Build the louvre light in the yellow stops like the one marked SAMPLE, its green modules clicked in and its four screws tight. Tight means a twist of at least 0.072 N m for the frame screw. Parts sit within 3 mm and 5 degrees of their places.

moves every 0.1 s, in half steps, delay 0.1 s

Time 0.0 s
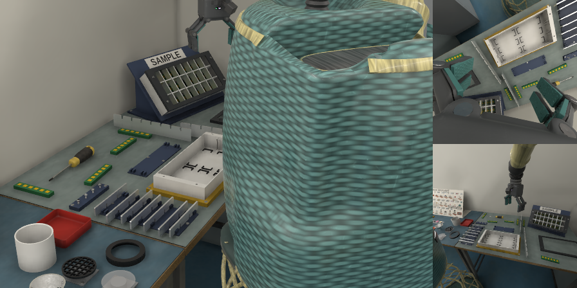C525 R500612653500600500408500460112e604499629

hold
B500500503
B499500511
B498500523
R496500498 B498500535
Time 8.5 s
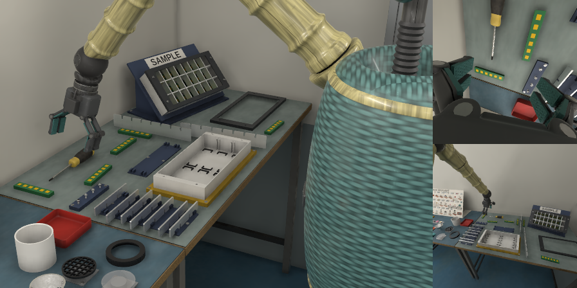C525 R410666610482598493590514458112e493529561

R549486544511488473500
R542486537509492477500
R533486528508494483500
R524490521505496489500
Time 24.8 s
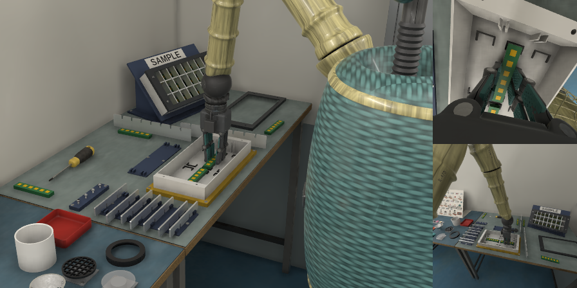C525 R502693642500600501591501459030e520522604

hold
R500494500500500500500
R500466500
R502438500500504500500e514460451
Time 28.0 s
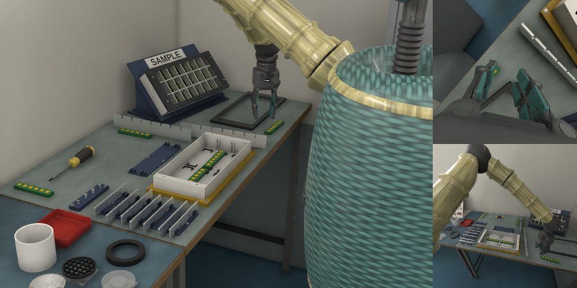C525 R542677694500600500400500494042e498548608

R509502505498514498500e483526504
R513506510498518498500e479538507
R514508514500524500500e477546509
R518510514500528500500e473556509
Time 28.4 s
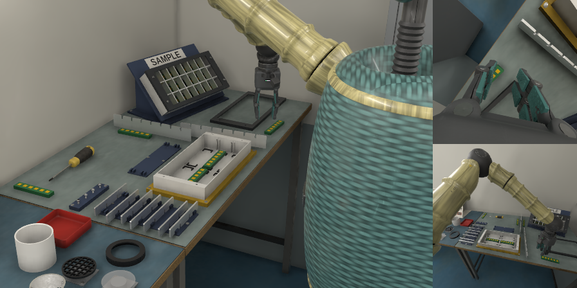C525 R545678696501600499400501508042e494555609

R518508516500530500500e470564510
R516508520500530500500e472568511
R514508520502530500500e475568509
R514506518502528500500e477564507
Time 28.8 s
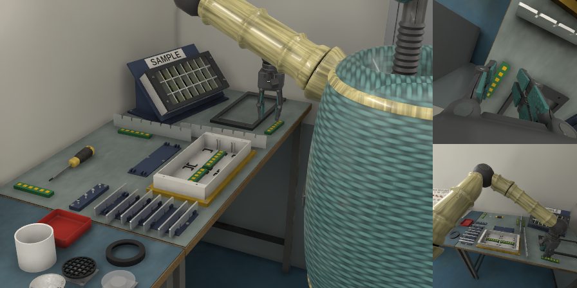C525 R548681700500600499405501531042e488570611

R512504518502526500500e481560508
R510504515502522500500e487552508
R509502511502516500500e489542505
R505500509502510500500e492532503
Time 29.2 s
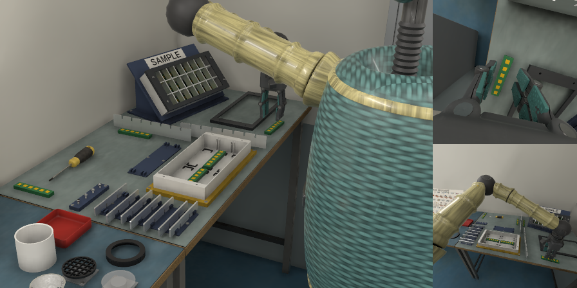C525 R551682704500600500411500546042e484582613

R502500502500506500500e496518501
Re500506502
hold
hold
hold
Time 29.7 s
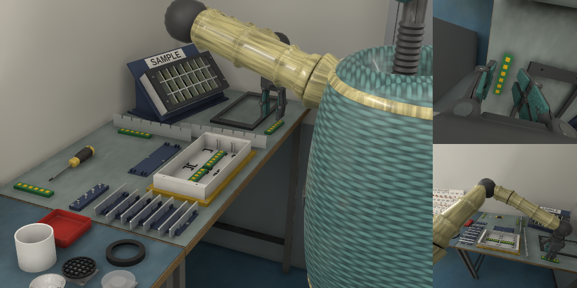C525 R551682704500600500413500548042e484584613

R500498500
hold
R500496498
R500496498
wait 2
R500514498
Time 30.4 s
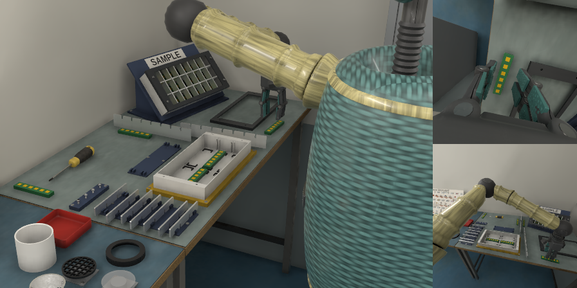C525 R551681704500600500413500548042e484584613

R500528498502500502500e499516506
R502540498
R502546498
R500540498
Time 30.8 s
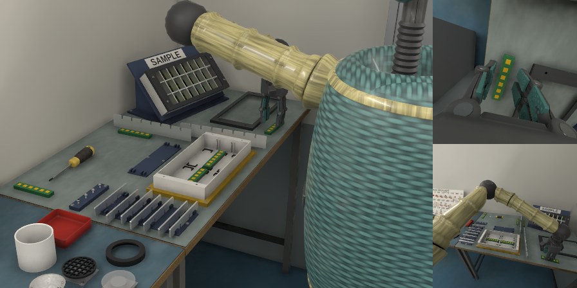C525 R551690704499600500413499548042e484588615

R498528498e498520504
R500512498e498514502
R500502498
hold
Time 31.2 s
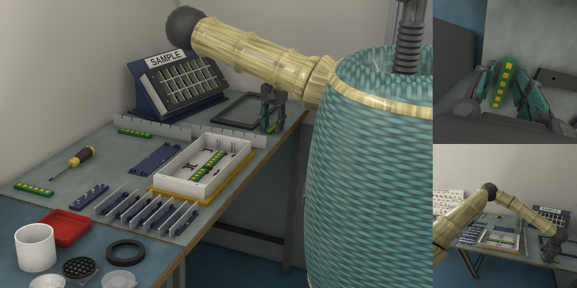C525 R551694704499600500413499548042e484590616

R500498498500500500473
hold
hold
hold
hold
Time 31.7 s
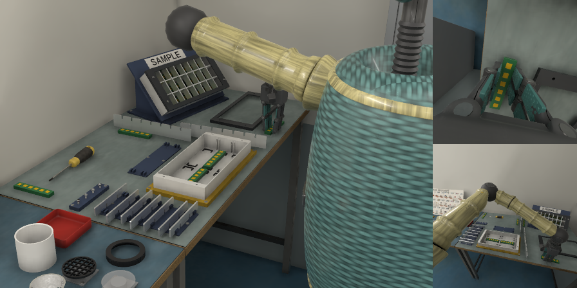C525 R551694704499600500413499549023e484590616

hold
R500476500
R498452498
R490428487e491466473
R477418473502498502500e484456454
